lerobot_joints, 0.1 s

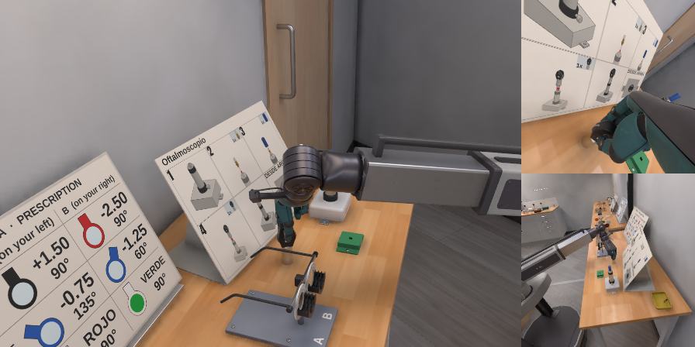R joints -43 100 208 -37 -97 83, 634 396 79, 0 0 -100, 70 -71 0, 14, tips 15 32 122, 24 61 123, 6 62 123, -8 29 69, -16 30 60. Torso joints 510. Base. Camera 125 1098 646, 57 -70 -44, -79 -61 -5
{"j1.pos": -43.0, "j2.pos": 100.0, "j3.pos": 208.4, "j4.pos": -37.2, "j5.pos": -96.9, "j6.pos": 82.8, "grip.pos": 16, "thumb_x.pos": 14.6, "thumb_y.pos": 31.9, "thumb_z.pos": 121.8, "index_x.pos": 24.1, "index_y.pos": 61.2, "index_z.pos": 122.6, "middle_x.pos": 5.5, "middle_y.pos": 61.6, "middle_z.pos": 122.6, "ring_x.pos": -8.1, "ring_y.pos": 28.9, "ring_z.pos": 69.2, "little_x.pos": -16.3, "little_y.pos": 29.7, "little_z.pos": 59.9, "t1.pos": 510.2, "forward.pos": 0.0, "left.pos": 0.0, "turn_left.pos": 0.0}

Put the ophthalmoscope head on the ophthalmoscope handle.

{"j1.pos": -42.7, "j2.pos": 101.2, "j3.pos": 204.5, "j4.pos": -37.1, "j5.pos": -96.4, "j6.pos": 80.0, "grip.pos": 0, "thumb_x.pos": 18.5, "thumb_y.pos": 56.0, "thumb_z.pos": 111.7, "index_x.pos": 21.8, "index_y.pos": 50.7, "index_z.pos": 119.9, "middle_x.pos": 5.5, "middle_y.pos": 50.6, "middle_z.pos": 118.1, "ring_x.pos": -8.1, "ring_y.pos": 28.4, "ring_z.pos": 65.3, "little_x.pos": -15.6, "little_y.pos": 30.1, "little_z.pos": 58.8, "t1.pos": 510.2, "forward.pos": 0.0, "left.pos": 0.1, "turn_left.pos": 0.0}
